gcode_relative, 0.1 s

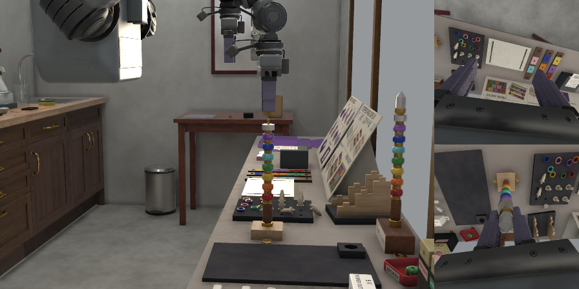R 415 22 1122, 0 0 -100, -10 99 0, 23. L 295 446 1233, 0 0 -100, 0 100 0, 94. Base. Camera 409 -1334 1242, -9 98 -15, 100 9 0

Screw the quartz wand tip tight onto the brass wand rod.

T1 G91 G1 X-0.1 Y-0.3 Z-3.6 A0.0 B0.0 C0.0 S0.0
